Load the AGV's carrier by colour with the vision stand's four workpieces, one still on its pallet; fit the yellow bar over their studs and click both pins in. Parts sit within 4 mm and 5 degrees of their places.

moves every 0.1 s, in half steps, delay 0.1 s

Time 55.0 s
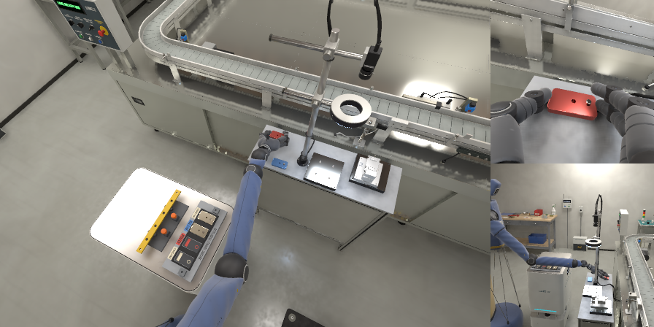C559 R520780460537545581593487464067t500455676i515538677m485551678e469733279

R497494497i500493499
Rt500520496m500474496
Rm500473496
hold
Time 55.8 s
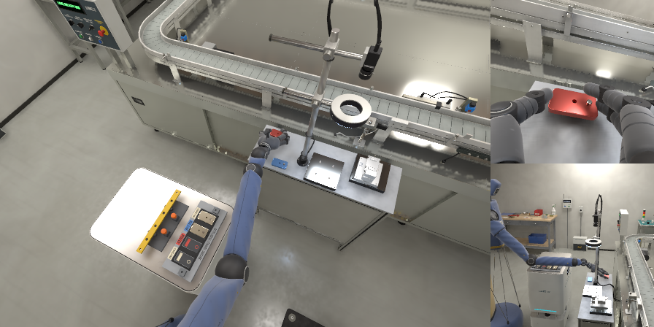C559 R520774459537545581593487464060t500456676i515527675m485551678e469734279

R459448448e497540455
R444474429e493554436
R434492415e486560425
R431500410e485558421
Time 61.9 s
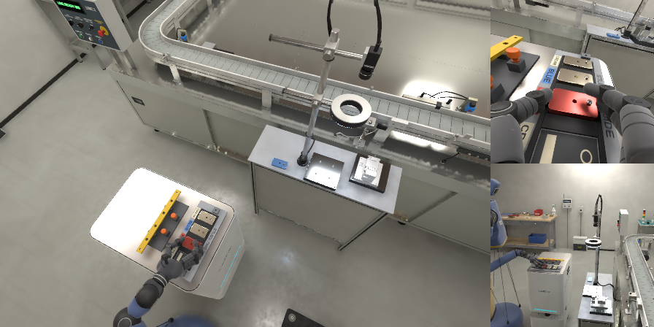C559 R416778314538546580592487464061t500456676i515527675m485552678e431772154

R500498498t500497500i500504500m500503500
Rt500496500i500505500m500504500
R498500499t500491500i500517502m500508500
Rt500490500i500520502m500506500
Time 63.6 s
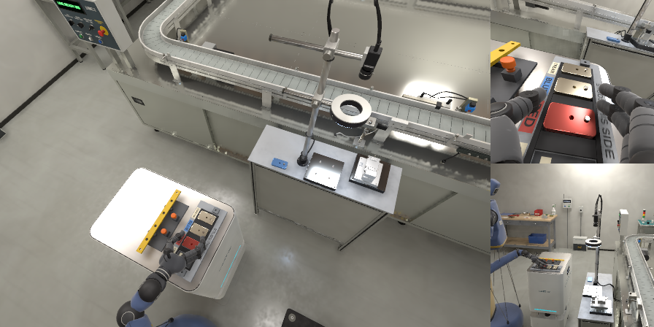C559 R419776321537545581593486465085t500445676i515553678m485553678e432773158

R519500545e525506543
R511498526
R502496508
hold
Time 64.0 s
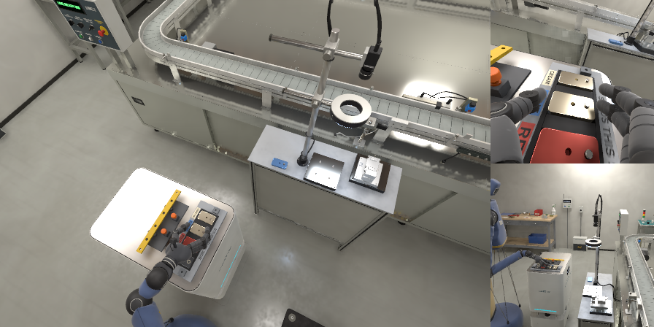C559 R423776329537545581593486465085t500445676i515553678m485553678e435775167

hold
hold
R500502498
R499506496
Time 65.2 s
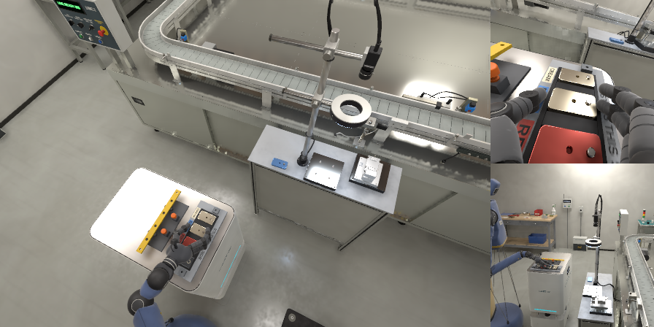C559 R423779329537545581593486465085t500445676i515553678m485553678e437774167

Rm500501500
Rm500501500
Rm500501500
Rt500504500i500496500m500497500
Rt500512500i500488500m500488500
Rt500512500i500488500
Rt500500501i500494500m500499500
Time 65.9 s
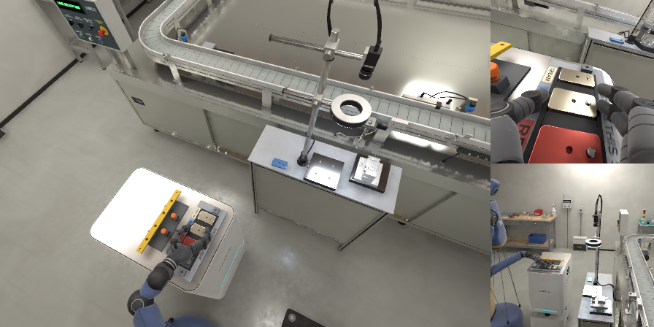C559 R423779329537545581593486466075t500451676i515546678m485551678e436774167

R498500499t500503500i500501500m500496500
Rt500509498i500497499m500491499
Rt500515498i500493499m500487499
Rt500513498
Rt500516498i500491499m500481498
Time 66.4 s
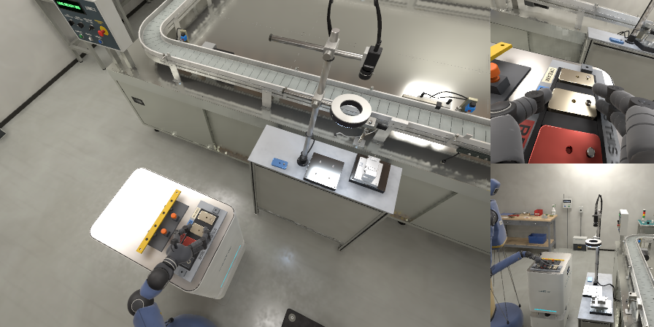C559 R423778329537545581593486465068t500456676i515540677m485552678e436774167

Rt500515497i500493499m500480498
R500502498t500515497i500494499m500479497
Rt500515497
hold
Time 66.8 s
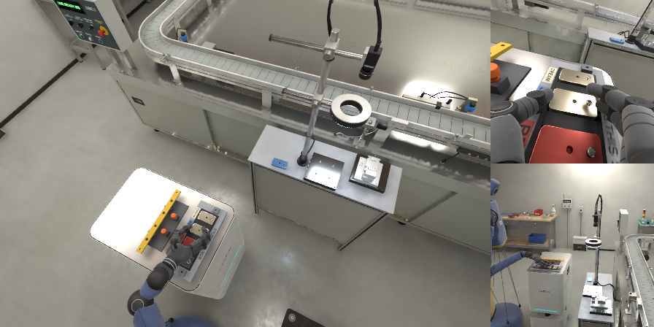C559 R423778329537545581593486465062t500457676i515532676m485552678e437774167

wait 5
R500498498
R500496498
R498492499
R498490499
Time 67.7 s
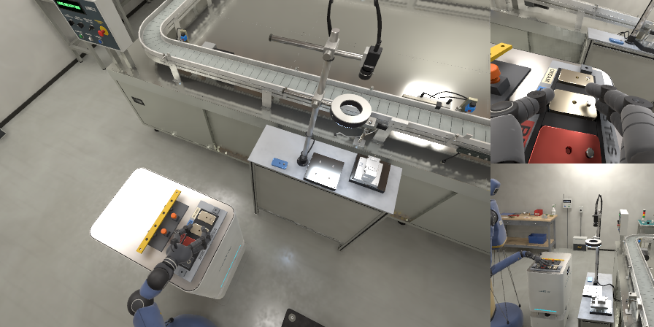C559 R423778329537545581593486466056t500461676i515530676m485550678e436774167

R498492499t500512498i500495500m500481498
R498492499t500506499i500498500m500488499
R498492499t500503500i500502501m500491500
Rt500501500i500505501m500493499
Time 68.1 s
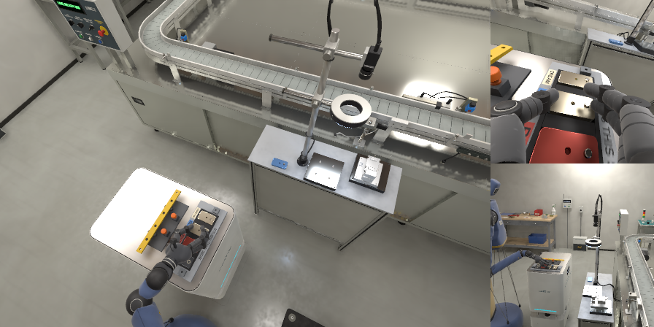C559 R423776329537546581593485466045t500467675i515528676m485542678e435775167

Rt500499501i500506502m500494500
Rt500498501i500505501m500496500
Rt500494501i500506501
Rm500496500
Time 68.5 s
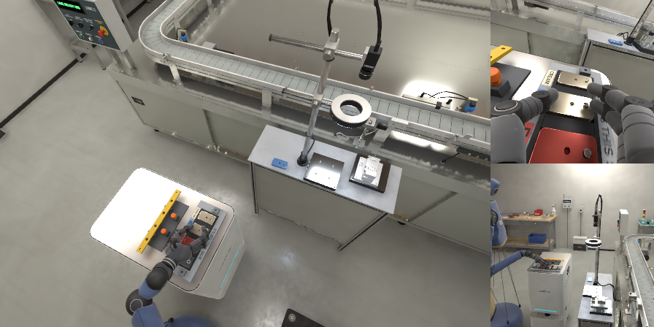C559 R423776329537545581593486465050t500465676i515534678m485541678e435774167

hold
Rt500494500i500506500m500501500
Rt500487500i500513500m500510500
Rt500486500i500514500m500514500
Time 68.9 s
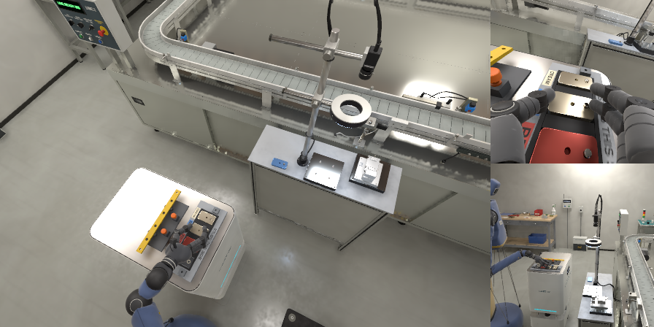C559 R423776329537545581593486466059t500458676i515540678m485541678e435774167

Rm500511500
Rt500496500m500504500
hold
hold
R498498499504500499500
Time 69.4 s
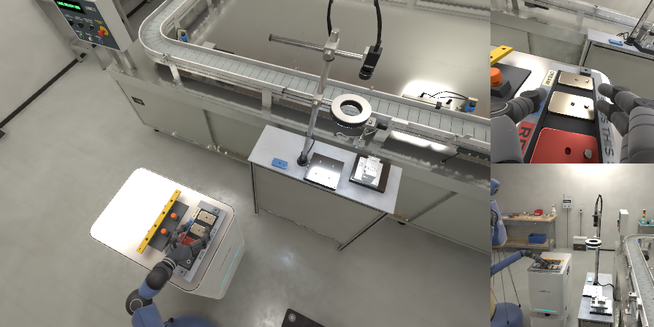C559 R423776329537545581593486466083t500447676i515552678m485552678e435774167

R500496498505500497500
R500496498505500497500
R498498499506502499500
R498498499
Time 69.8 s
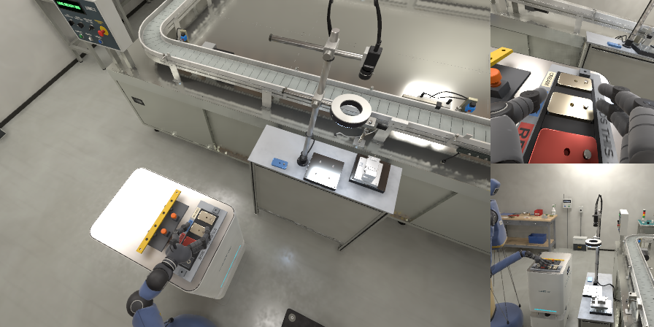C559 R423776329538542582593485465083t500447676i515552678m485552678e437774166

R498498499502500500500
hold
hold
R498502499
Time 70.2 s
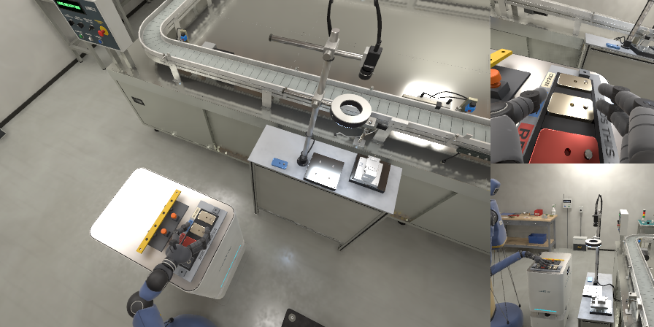C559 R423776329538541583592486464083t500447676i515552678m485552678e437774166

R498508499
R498508499
R498506499
R500506498
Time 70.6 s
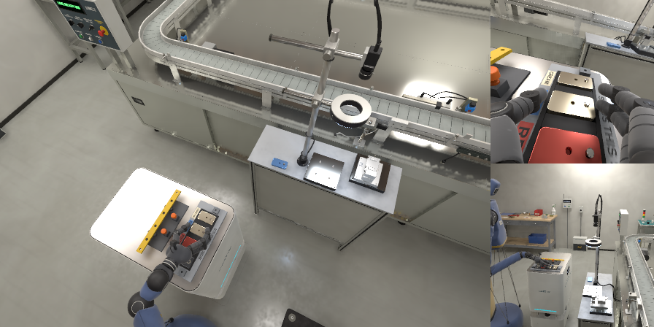C559 R423777329538541583592486464083t500447676i515552678m485552678e437774165

R500504498
hold
R498500499
hold
hold
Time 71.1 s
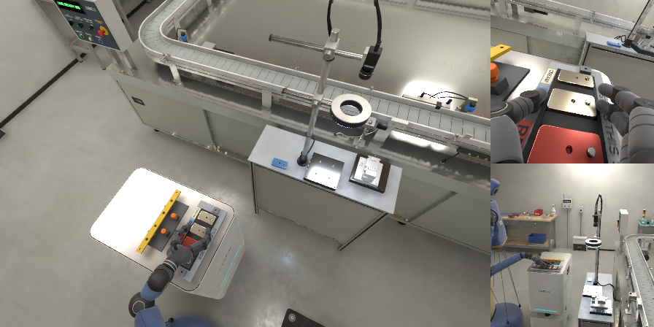C559 R423779329538541583592486464083t500447676i515552678m485552678e438774165

Rt500505500i500495500m500495500
Rt500512500i500488500m500488500
Rt500501500i500488500
Rt500501500i500501500m500499500
R498500499t500505499i500501500m500496499
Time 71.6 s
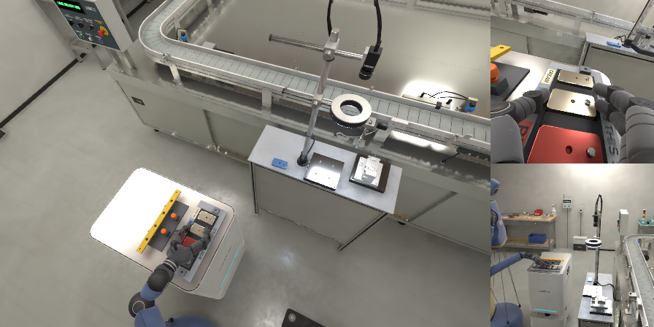C559 R423779329539541583592486464073t500450677i515542678m485550679e438774165

Rt500512499i500497500m500492499
Rt500512498i500494499m500490499
Rt500514498i500491498m500486498
Ri500493499m500484498
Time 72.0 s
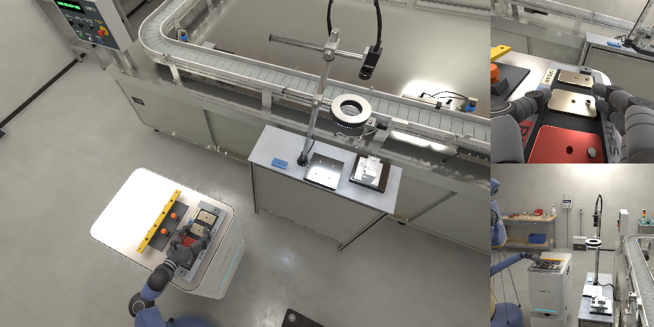C559 R423779329538541583592486464068t500455676i515540677m485551678e438774165

Rm500483498
Rt500513498i500497500m500482498
Ri500498500
R500504498
R500508498
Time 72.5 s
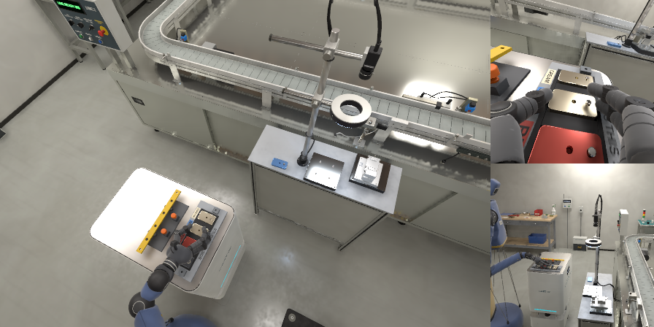C559 R423779329538541583592486464063t500456676i515533677m485551678e438774165

R500510498
R500512498
R500514498
R500516498
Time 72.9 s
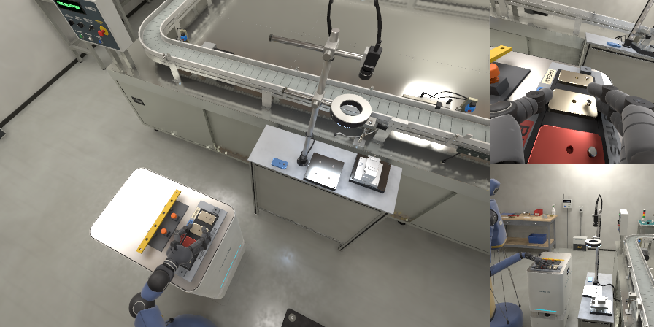C559 R423779329538540583592486464063t500456676i515533677m485551678e438774165

R500518498
R500520498498500499500
hold
hold
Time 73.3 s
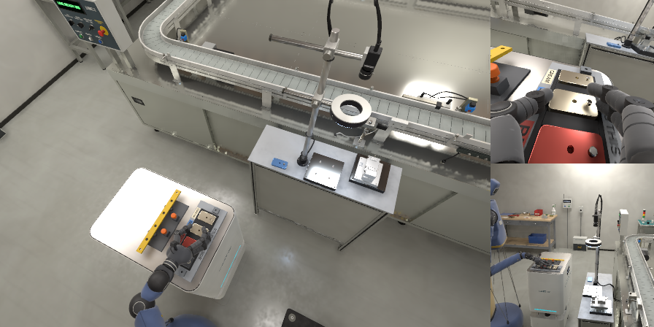C559 R423779329538539583592486464063t500457676i515533677m485552678e438774165

R500508498e509500502
R500500498
R500496498
R500492498
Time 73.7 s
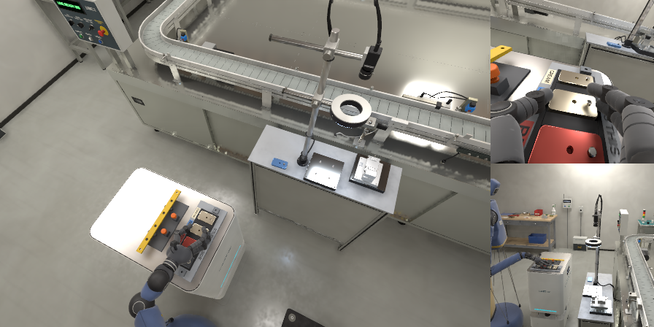C559 R423779329538540583592486464063t500457676i515533677m485552678e439774165

R500488498
R497486497t500513498i500498500
R495490497t500510499i500495500m500485499
R498492499t500506500i500498500m500491500
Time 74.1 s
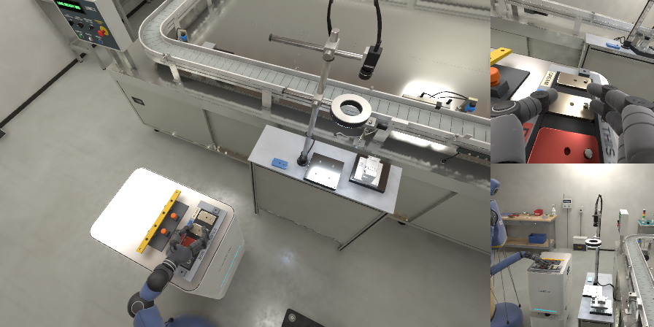C559 R423776329539541583592485464049t500465675i515532677m485541677e438774165

R498492499t500502500i500501501m500493500
Rt500501500i500504501m500495499
Rt500498500i500504500m500495499
Rt500493501i500506501m500500501
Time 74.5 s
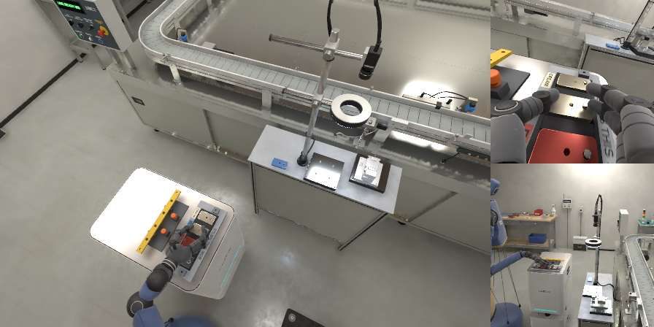C559 R423776329539541583592486464045t500467675i515532677m485538678e437774166

hold
hold
R498488499i500502500m500499500e504490501
R498498499m500499499e502500500
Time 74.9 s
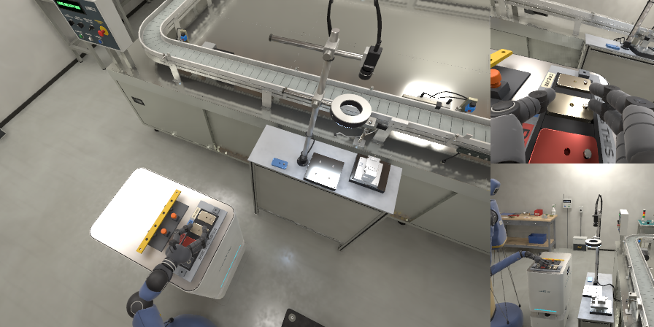C559 R423775329539541583592485464054t500461676i515537678m485539679e437774166

hold
hold
hold
hold
